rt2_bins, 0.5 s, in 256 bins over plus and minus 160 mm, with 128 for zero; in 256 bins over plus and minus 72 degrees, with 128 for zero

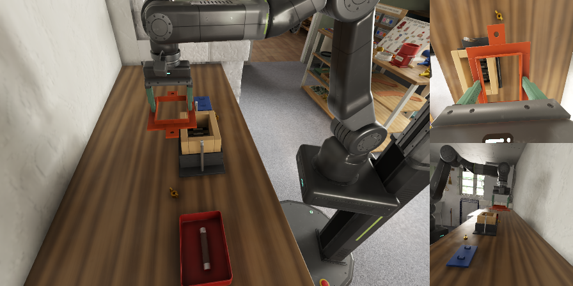R 632 125 176, 0 0 -100, 95 31 0, 90. Base. Camera 435 614 502, 11 -74 -67, -98 -17 3

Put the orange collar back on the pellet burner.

0 76 112 124 128 128 128 70 128 128 128
